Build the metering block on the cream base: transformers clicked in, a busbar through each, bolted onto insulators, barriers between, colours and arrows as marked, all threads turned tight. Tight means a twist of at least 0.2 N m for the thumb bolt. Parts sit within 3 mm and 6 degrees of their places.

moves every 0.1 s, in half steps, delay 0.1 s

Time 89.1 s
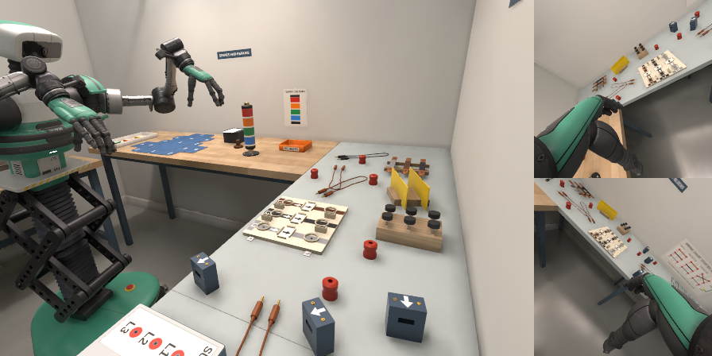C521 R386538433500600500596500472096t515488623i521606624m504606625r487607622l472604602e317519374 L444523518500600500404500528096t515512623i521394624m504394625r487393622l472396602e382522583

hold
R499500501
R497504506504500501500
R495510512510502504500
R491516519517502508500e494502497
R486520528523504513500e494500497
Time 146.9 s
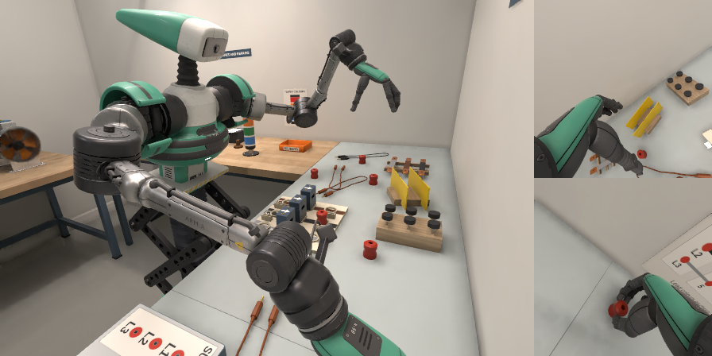C521 R532593308500600500588500453026t515526624i524566625m507568625r490540566l479539559e440527361 L583530476500600501412500547096t515512623i521394624m504394625r487393622l472396602e538540543

R499496501l501500497
R499480504t501516496r500500497l501501497
R498462514500504500500r500500497
R497462545500512500500l500500498
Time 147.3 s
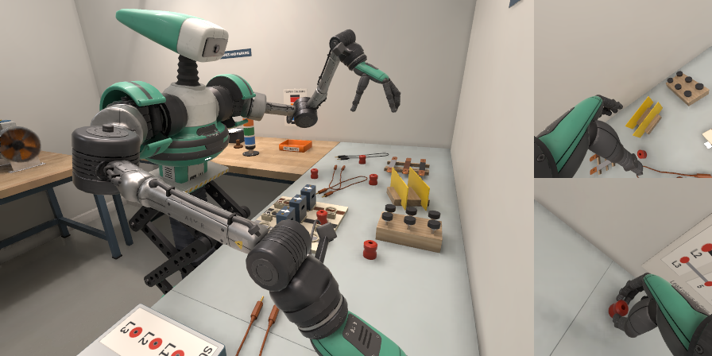C521 R532592308500600500588500453023t515528624i524565625m506566625r490540563l479539556e440526360 L583530475500600501412500547096t515512623i521394624m504394625r487393622l472396602e538540543

R494474578500518500500r500500497l500500498
R493486607500524500500
R492490619500526500500i498491497r500501497l500501498
R494494626500528500500e483476498
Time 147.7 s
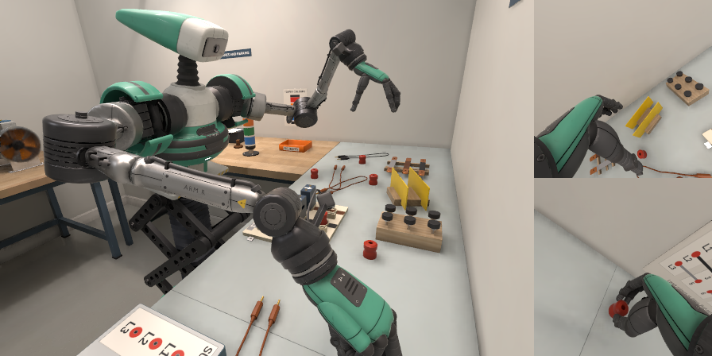C521 R531586322500600500583500444023t515528624i524565625m506566625r490540559l479540554e431520358 L583530476500600501412500547096t515512623i521394624m504394625r487393622l472396602e538540543

R494494626500530500500
R496492628501530501500i499492498r500501498l500501499
R493492628501528501500
R494492629500528500500e542488510
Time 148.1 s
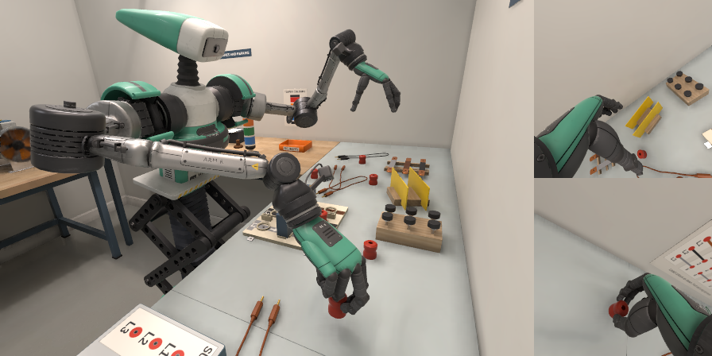C521 R530584348500600500570500428023t515528624i523565625m506566625r490541557l478541552e430517358 L583530476500600501412500547096t515512623i521394624m504394625r487393622l472396602e538540543

R494492629500530500500e552488514
R494492629500530503500e565486521
R494492629500528503500r499501499l500500499e577490528
R493494631500528503500e581488535
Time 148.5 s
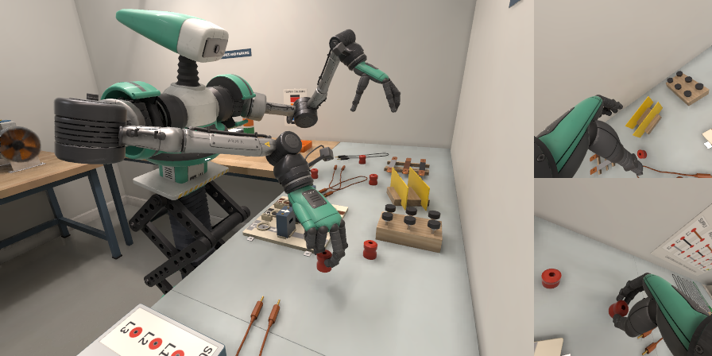C521 R529583374501600500554499416023t515528624i524565625m506566625r490542556l478541551e439515361 L583530476500600501412500547096t515512623i521394624m504394625r487393622l472396602e538540543

R493494628501528501500
R495496619500526500500
R494508602501522501500
R498520565501516501500
